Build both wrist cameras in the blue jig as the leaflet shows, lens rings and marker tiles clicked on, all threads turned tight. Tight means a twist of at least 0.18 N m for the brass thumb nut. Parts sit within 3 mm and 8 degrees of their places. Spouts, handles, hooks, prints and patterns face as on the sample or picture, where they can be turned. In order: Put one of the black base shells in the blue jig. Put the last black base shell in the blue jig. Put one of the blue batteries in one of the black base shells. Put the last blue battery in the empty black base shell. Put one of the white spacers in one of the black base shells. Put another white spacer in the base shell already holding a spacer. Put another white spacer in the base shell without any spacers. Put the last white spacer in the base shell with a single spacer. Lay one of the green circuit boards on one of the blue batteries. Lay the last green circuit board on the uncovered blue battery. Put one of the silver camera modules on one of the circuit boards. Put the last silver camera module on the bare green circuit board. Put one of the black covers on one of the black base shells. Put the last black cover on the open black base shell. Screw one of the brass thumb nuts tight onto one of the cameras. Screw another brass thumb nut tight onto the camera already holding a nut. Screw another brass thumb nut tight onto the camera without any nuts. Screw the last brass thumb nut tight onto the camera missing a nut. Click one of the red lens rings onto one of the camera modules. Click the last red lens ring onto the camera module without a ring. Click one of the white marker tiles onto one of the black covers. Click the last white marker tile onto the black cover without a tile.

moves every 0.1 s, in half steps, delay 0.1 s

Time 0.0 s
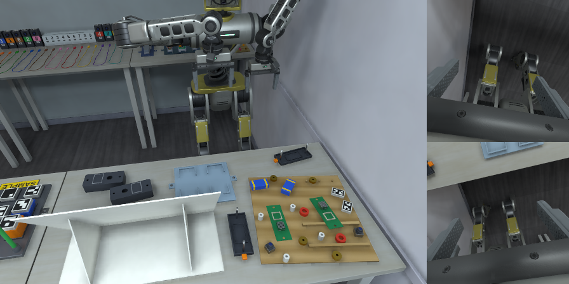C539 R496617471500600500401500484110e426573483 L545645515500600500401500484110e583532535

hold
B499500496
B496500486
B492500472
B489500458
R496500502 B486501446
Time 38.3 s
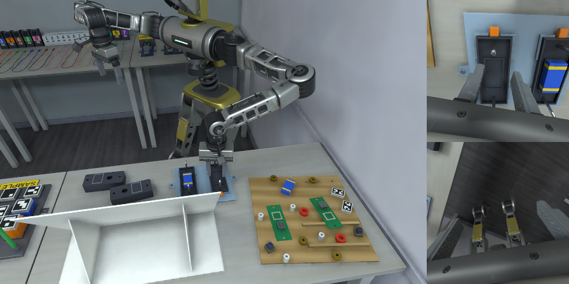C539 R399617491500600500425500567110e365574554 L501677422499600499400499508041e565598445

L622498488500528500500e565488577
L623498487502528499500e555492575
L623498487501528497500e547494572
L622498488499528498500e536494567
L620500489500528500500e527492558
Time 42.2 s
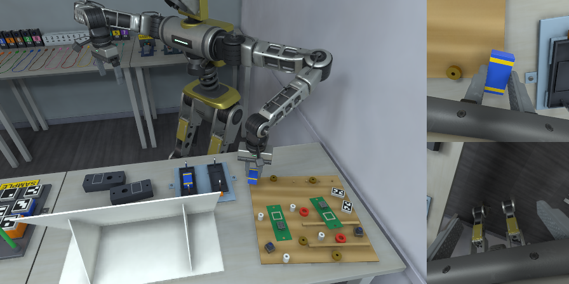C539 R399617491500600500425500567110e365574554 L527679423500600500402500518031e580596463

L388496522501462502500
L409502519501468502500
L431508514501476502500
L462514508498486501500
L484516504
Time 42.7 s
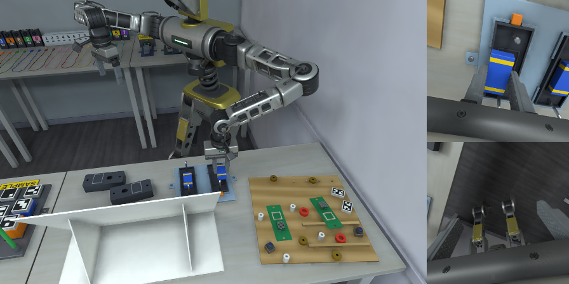C539 R399617491500600500425500567110e365574554 L500679428500600501401500487031e565598445

L496510502
L499502498501500502500
hold
hold
L502508499
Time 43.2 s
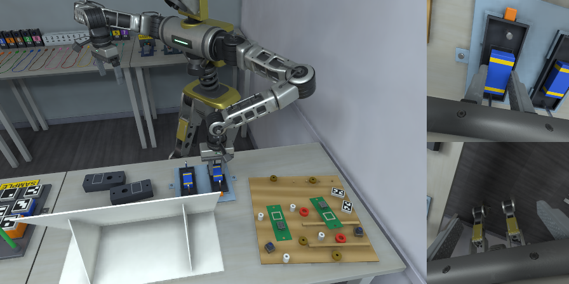C539 R399617491500600500425500567110e365574554 L498682429500600500401500485031e563599444

L502516499
L503516501
L501510502
L500508500
L500508500
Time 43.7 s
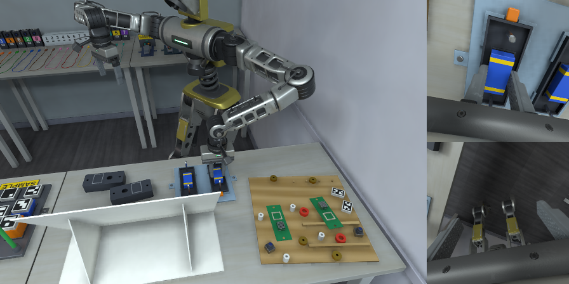C539 R399617491500600500425500567110e365574554 L498685429500600500401500485031e562600443

L500508500
L500508500
hold
hold
hold
L500504500500500500510
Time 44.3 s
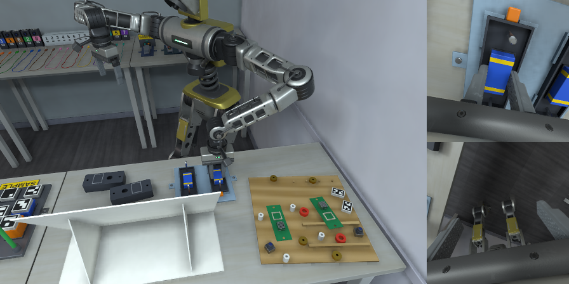C539 R399617491500600500425500567110e365574554 L498686429500600500401500485031e562600443

hold
hold
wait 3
L500494500
L500484500
L501466497
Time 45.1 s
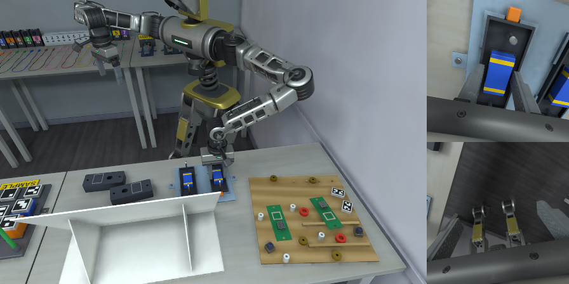C539 R399617491500600500425500567110e365574554 L498686429500600500401500485041e562600443

L507446492
L521440474500500500486
L540450451
L556468429
L565486416
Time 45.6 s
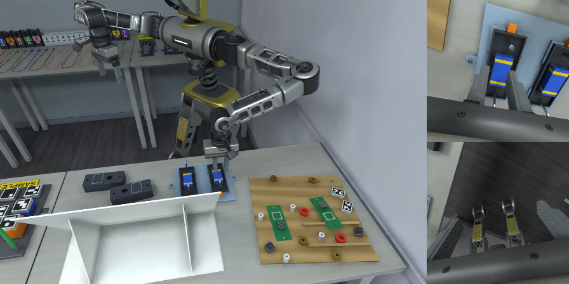C539 R399617491500600500425500567110e365574554 L503674423500600500401500485027e567598448

L569498410500498500500
L572504408
L573506410
L570508411499500498500
L562516422
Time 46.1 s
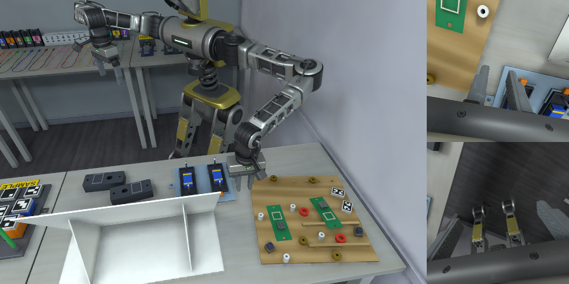C539 R399617491500600500425500567110e365574554 L522673399499600501401499484027e569597449

L547528438
L530532462
L513526482
L503518496
hold
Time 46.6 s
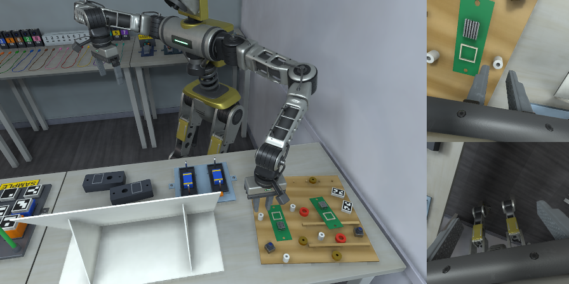C539 R399617491500600500425500567110e365574554 L532679385500600501401500484027e564599445

hold
hold
L500508500
L499518498
L499528498
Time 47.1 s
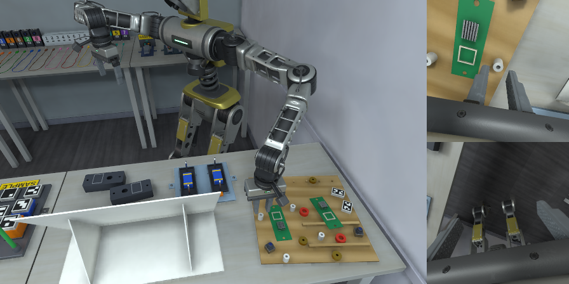C539 R399617491500600500425500567110e365574554 L533681385500600500401500484027e564599445

L500534500
L500528500
L500520500
hold
L500502500500500500480
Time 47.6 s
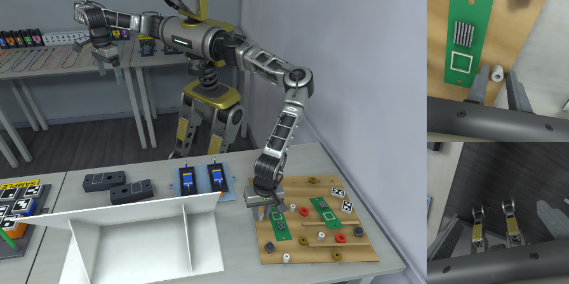C539 R399617491500600500425500567110e365574554 L532688385500600500401500484027e562601443

hold
hold
hold
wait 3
L500492500
L501482502
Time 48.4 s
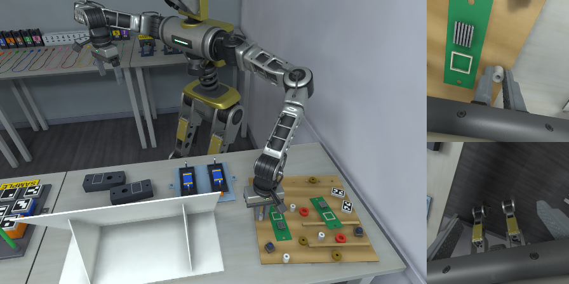C539 R399617491500600500425500567110e365574554 L532688385500600500401500484016e561601443

L491466509
L479452520
L457448539
L437452558
L425460569
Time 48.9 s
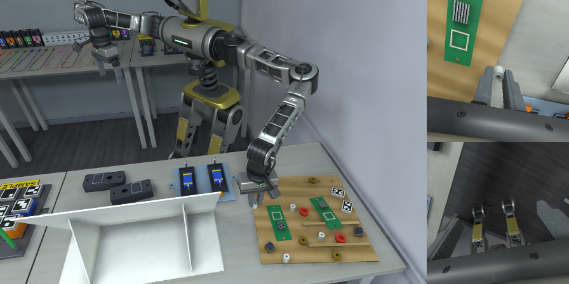C539 R399617491500600500425500567110e365574554 L526677391500600500401500484016e566598446

L420468573
L419474574
L423478570
L439488557
L456498542
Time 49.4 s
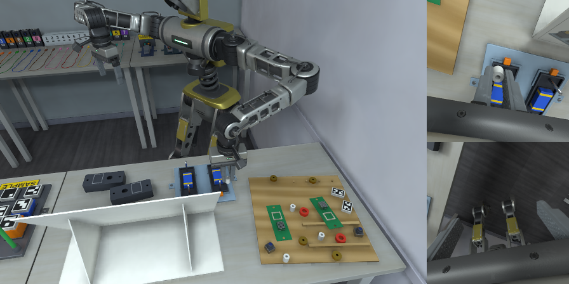C539 R399617491500600500425500567110e365574554 L505669410500600500401500484016e566598446

L474508524
L487512509
L496510502
hold
hold
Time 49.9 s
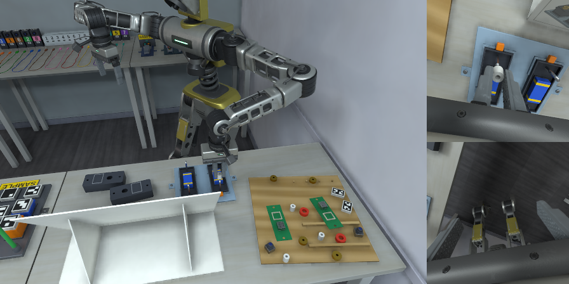C539 R399617491500600500425500567110e365574554 L500671415500600500401500484016e564598444

hold
L502504499
L502508499
L502510499
L499508498
L499508498
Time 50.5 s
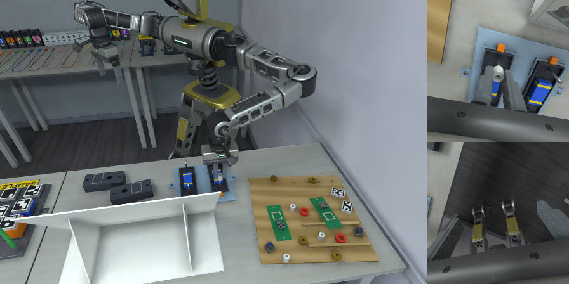C539 R399617491500600500425500567110e365574554 L500672414500600500401500484016e564599444

L500508500
L500510500
L500510500
hold
hold
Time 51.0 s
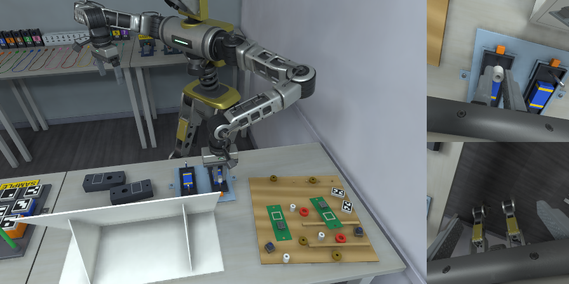C539 R399617491500600500425500567110e365574554 L500675414500600500401500484016e563599444

hold
L500514500
L500530500
L500546500
L500550500
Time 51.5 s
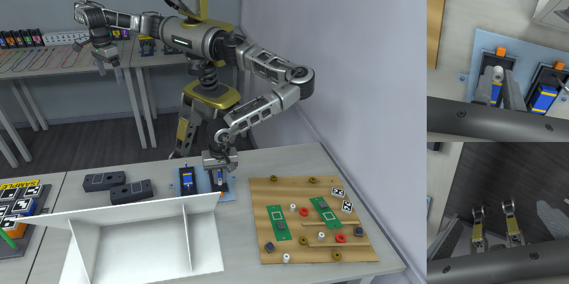C539 R399617491500600500425500567110e365574554 L500679414500600500401500484016e562600443

L500542500e488502490
L500526500
L500510500
L501504502500500500510
L501504502500500500509
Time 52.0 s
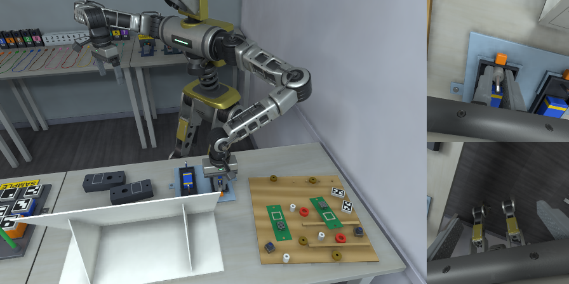C539 R399617491500600500425500567110e365573554 L500686414500600500401500484018e560601441

hold
hold
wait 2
L500498500
L500488500
L500474500
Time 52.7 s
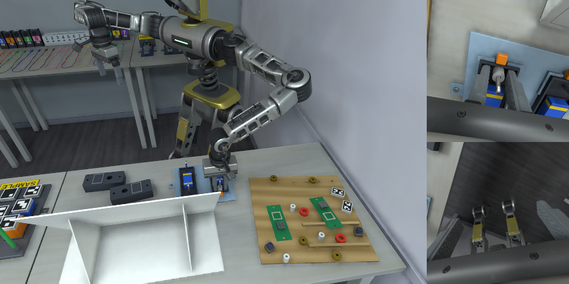C539 R399617491500600500425500567110e365574554 L500687415500600500401500484025e560601441

L504450498
L511430495500498500503
L529426490500492500500
L548438485502488499500
L574462474502482499500
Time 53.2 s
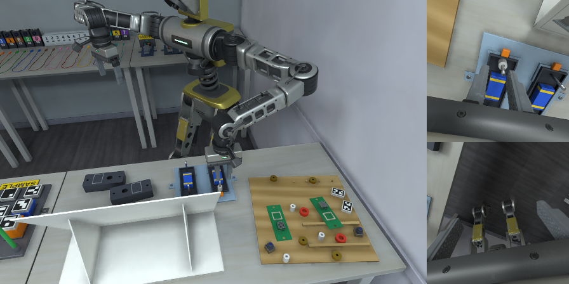C539 R399617491500600500425500567110e365573554 L505671413500600500402500480028e565598445

L594488464500476500500
L606506461500472500500
L610516461500472500500
L610518461500472500500e527498531
L611518462500472500500e521502523
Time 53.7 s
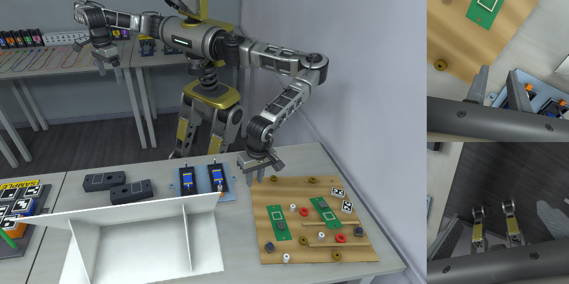C539 R399617491500600500425500567110e365574554 L531670403500600500409500458028e575595456

L608518462499472498500e513502516
L602522462499474498500
L581526470500480500500
L561530479500484500500
L534528487
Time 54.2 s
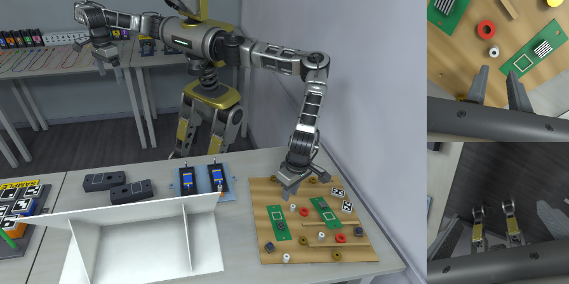C539 R399617491500600500425500567110e365574554 L557676394499600501421500439028e577595459

L513522496
L502512499499500498500
hold
hold
hold
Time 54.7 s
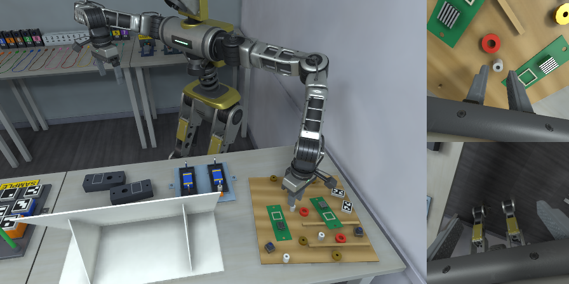C539 R399617491500600500425500567110e365574554 L560680393500600500423500437028e576596457

L500508500
L500518500
L500528500
L500532500
L498528501
L500520500
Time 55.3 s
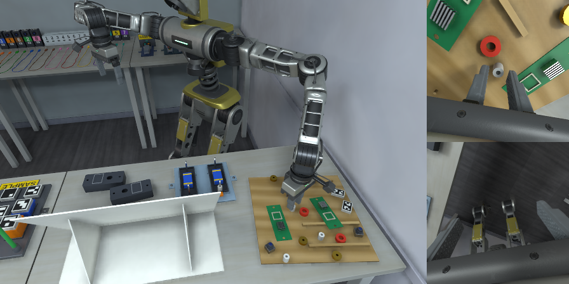C539 R399617491500600500425500567110e365574554 L560685393500600500423500437028e575596455

L502510499
L500502500500500500479
hold
hold
hold
hold
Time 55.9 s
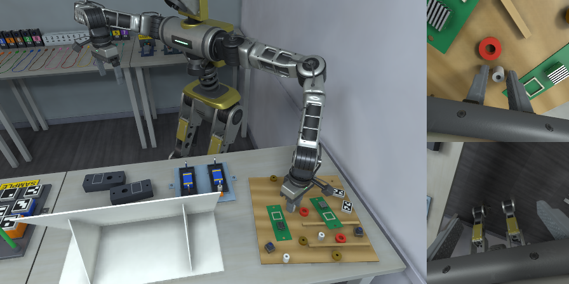C539 R399617491500600500425500567110e365574554 L560688393500600500423500437028e574597454

hold
hold
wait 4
L500490500
L496480502
L480468514498504501500
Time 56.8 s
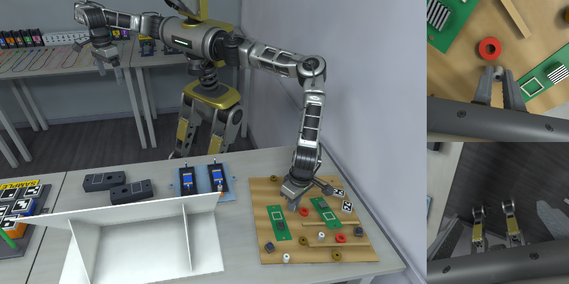C539 R399617491500600500425500567110e365574554 L560687393500600500423500437016e574597455

L460462531500510500500
L434464551500516500500
L414470565500520500500e521494528
L405474574501522502500e513498521
L402478576503524501500e507500510
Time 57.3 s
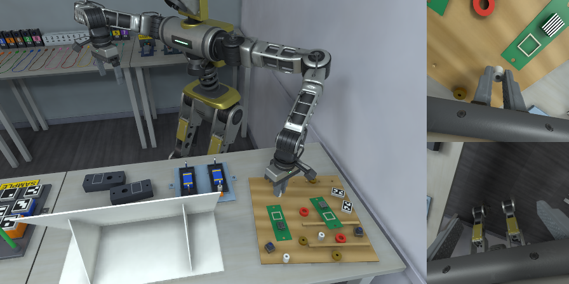C539 R399617491500600500425500567110e365574554 L546678403500600499416500445016e579594461

L403480578502524499500e499502498
L400480577500524500500
L402478576501524502500
L402478576503524501500
L403482575503522501500
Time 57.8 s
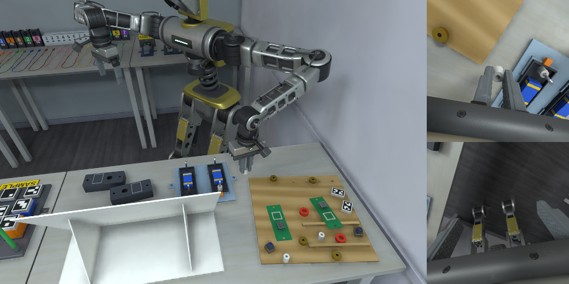C539 R399617491500600500425500567110e365574554 L520672424500600499406500465016e578594460

L409484572500522500500
L423490561500518500500
L440498546501514502500
L464508527503508501500
L486514512
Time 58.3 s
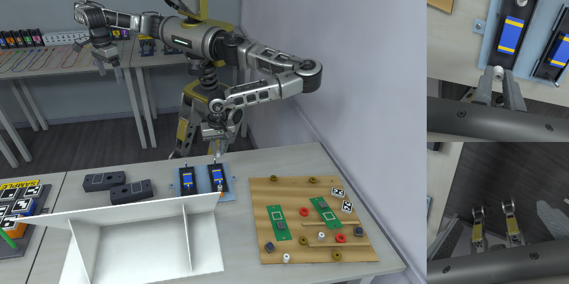C539 R399617491500600500425500567110e365574554 L498669441500600500401500483016e568597448

L496510504500502500500
L498504501
hold
hold
L502504499
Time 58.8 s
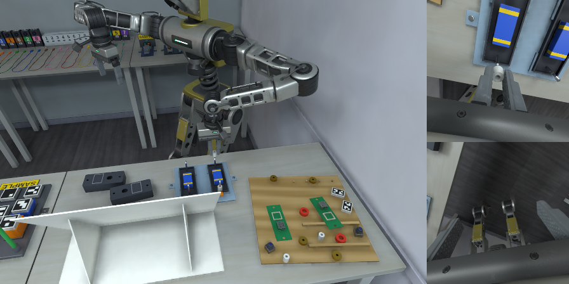C539 R399617491500600500425500567110e365574554 L496671443500600500401500485016e566598446

L504508498
L502508499
L500508500
L499510498
L499510498
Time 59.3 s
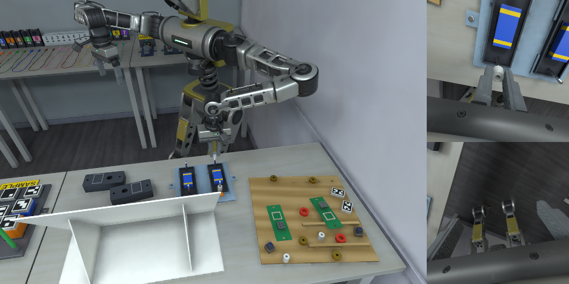C539 R399617491500600500425500567110e365574554 L496673443500600500401500485016e566598446

L500508500
L500508500
hold
L500502500
hold
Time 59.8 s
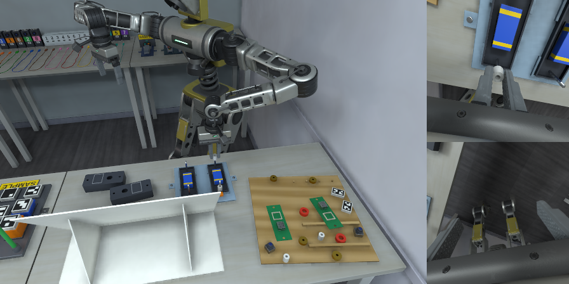C539 R399617491500600500425500567110e365574554 L496675443500600500401500485016e565599445

hold
L500514500
L500530500
L500546500
L500550500
L500540500
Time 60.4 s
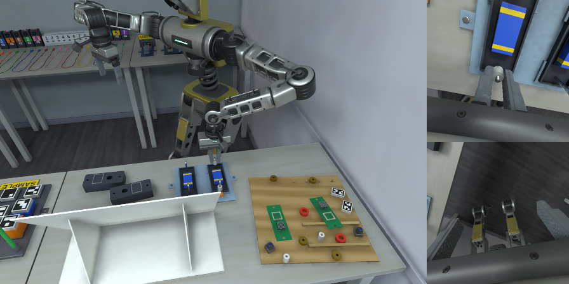C539 R399617491500600500425500567110e365574554 L496682443500600500401500485016e564600444

L500526500
L500512500
L500504500500500500510
L502504499500500500509
hold
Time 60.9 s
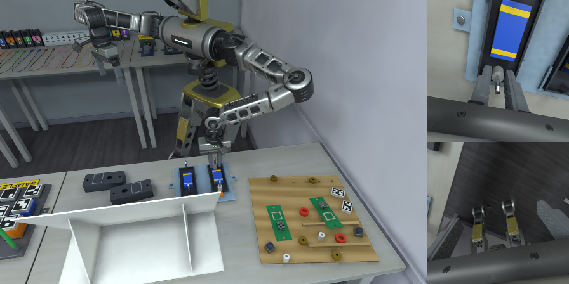C539 R399617491500600500425500567110e365574554 L496687443500600500401500485026e562602443

hold
hold
hold
L500496500
L500486500
L498470501
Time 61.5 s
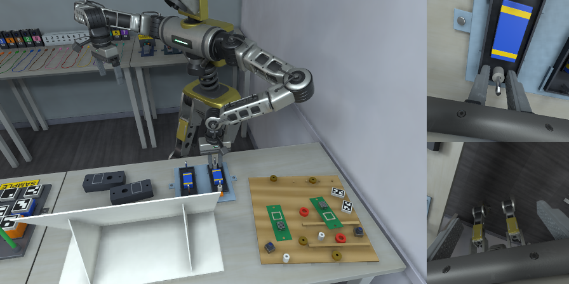C539 R399617491500600500425500567110e365574554 L496686443500600500401500485025e562602443

L491442504500502500500
L483420511500506500500
L461416524500514500500
L435426539500520500500e441494458
L410446552502526499500
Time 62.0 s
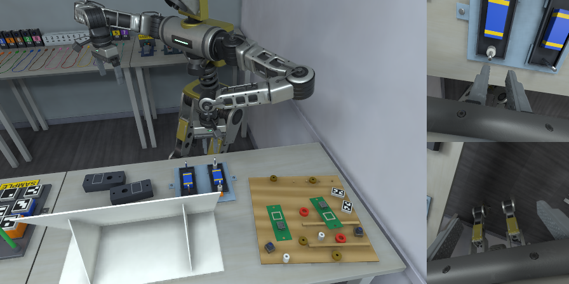C539 R400617491500600500425500567110e365574554 L490669446500600500400500492025e562600443

L395466559502532499500
L392478565500534500500
L394482564500532500500
L403488557500530500500e368502477
L419496547501526502500e389500493
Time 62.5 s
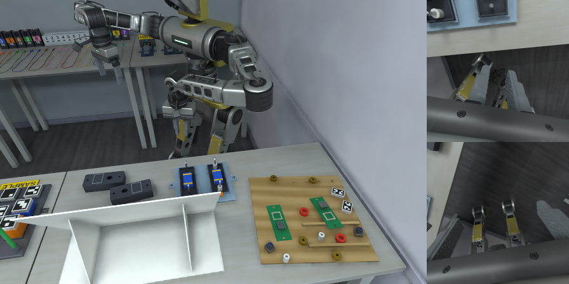C539 R399617491500600500425500567110e365574554 L462660462501600500402501521025e529601428

L446508531501516502500e430506499
L472516516501508502500e463510503
L490512507e487506502
hold
hold
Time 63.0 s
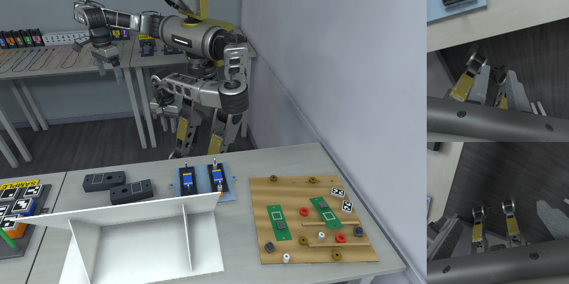C539 R399617491500600500425500567110e365573554 L452662468500600500405500531025e511602427

hold
B500500501
L500500500 B499500507
B496500520
B492500534
L502500499 B489500547
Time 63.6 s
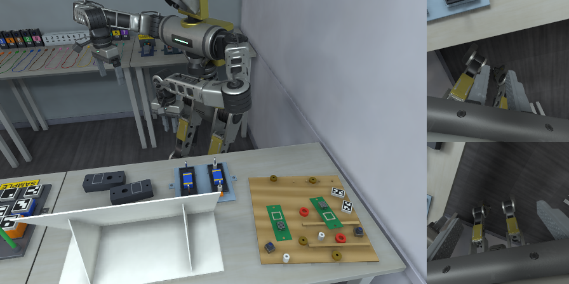C539 R401618490500600500424500565110e366573551 L455662468500600500404500528025e515602429

R504500498 B487499558
L502500499 B485499566
B484499571
B483499574
B483499573
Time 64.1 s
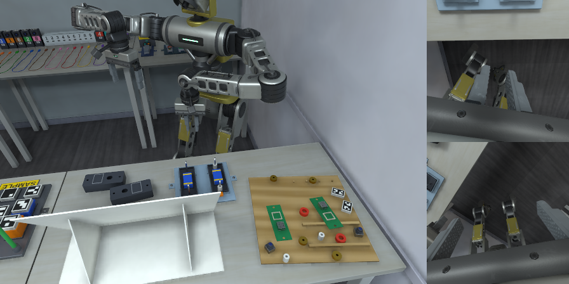C539 R421618479500600500411500546110e372573531 L477662470500600500400500507025e545602445

B484499570
B486499563
B488499554
B491499543
R498500501 B493500531
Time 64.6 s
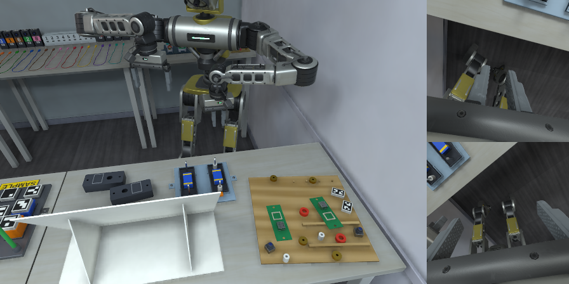C539 R444617472500600500403500523110e384573511 L502662478500600500402500482025e573602470

B496500517
R497500499 L497500499 B503500505
B515500499
B529500498
R500502496 B543500500
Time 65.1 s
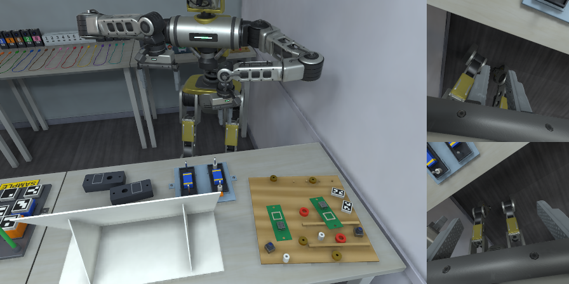C539 R449617470500600500401500517110e387573504 L506662478500600500403500476025e578602474

B553500500
B558500500
B559500500
B555500500
B546500500
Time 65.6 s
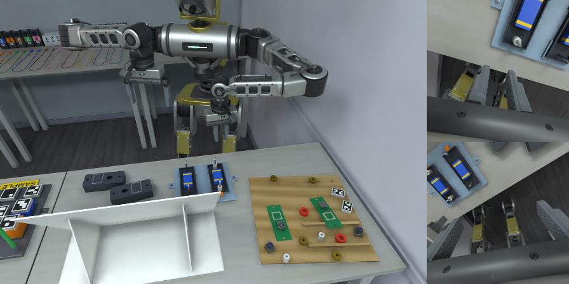C539 R444617442500600500402500517110e382573477 L501662450500600500403500476025e573602447

B534500500
B520500500
B507500498
B500500489
B498500474
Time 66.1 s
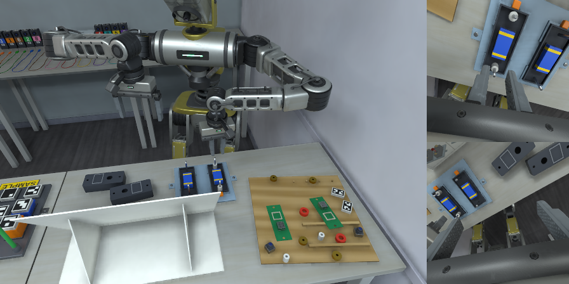C539 R441618426500600500402500517110e379573461 L498663434500600500403500476025e570602431

R498500501 B499500458
L497500499 B500500446
R496500502 L498500501500502500500 B501500437
B501500431
B500500428
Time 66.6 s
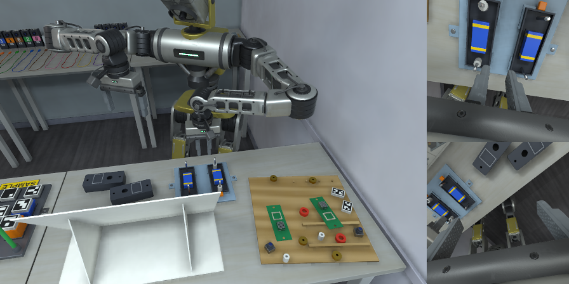C539 R427617435500600500406500533110e371573480 L484662433500600500400500493025e555602418

B500500430
L500500500 B500500436
B500500444
B500500456
R502500499 B500500470
